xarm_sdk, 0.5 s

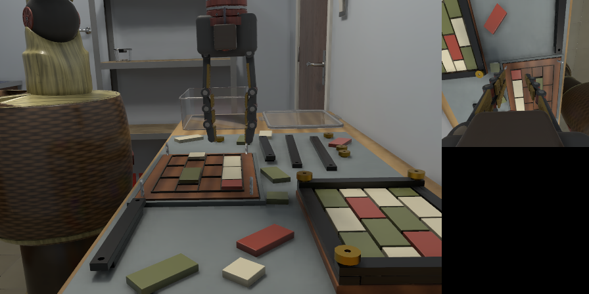R 334 -506 136, 0 -1 -100, -93 38 -1, 48. Camera 140 -1132 268, 26 93 -24, 96 -28 -3
arm.set_servo_cartesian([334.3, -506.0, 136.2, -179.5, -0.5, -112.3])
arm.set_gripper_position(308)

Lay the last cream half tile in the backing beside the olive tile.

arm.set_servo_cartesian([304.4, -620.0, 158.9, -179.9, 0.1, -125.7])
